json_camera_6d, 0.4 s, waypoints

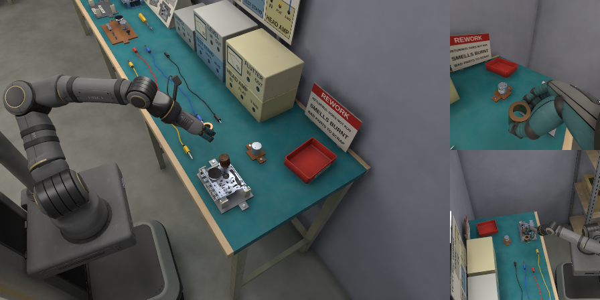R -54 -59 856, 39 15 91, 68 62 -39, 30, tips 13 17 105, 18 60 105, 3 60 106. Base. Camera 757, 0 -60 -80
{"arm": {"position": [-0.054, -0.059, 0.856], "rotation": [0.625, -0.768, -0.143, 0.677, 0.624, -0.391], "gripper": 0.030, "thumb": [0.013, 0.017, 0.105], "index": [0.018, 0.060, 0.105], "middle": [0.003, 0.060, 0.106]}, "base": [0.000, 0.000, 0.000]}

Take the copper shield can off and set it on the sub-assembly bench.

{"arm": {"position": [-0.061, -0.024, 0.918], "rotation": [0.627, -0.766, -0.143, 0.677, 0.627, -0.385], "gripper": 0.015, "thumb": [0.013, 0.026, 0.103], "index": [0.017, 0.054, 0.104], "middle": [0.004, 0.057, 0.105]}, "base": [0.000, 0.000, 0.000]}
